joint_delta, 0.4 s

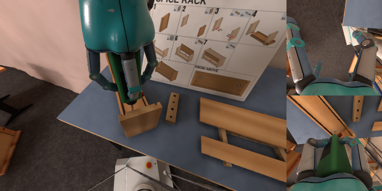R joints 93 20 -89 112 88 -74 -85, 285 10 176, -1 0 -100, -97 -25 1, 35, tips 0 -23 122, 24 0 122, 0 25 122, -24 0 122. L joints 82 93 -93 140 -93 68 -2, 299 337 206, 2 0 -100, 42 -91 1, 112, tips 0 63 123, 96 0 109, 0 -63 124, -95 0 109. Torso joints 519. Base. Head -5 52. Camera 151 -7 305, 61 -5 -79, -9 -100 0

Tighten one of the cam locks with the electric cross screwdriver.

R492496492496490505500486t500532478i457501465m500456465r543501466 L500499500499501500499501t500500500i500500500m500499500r498500498 B500500500 E499500
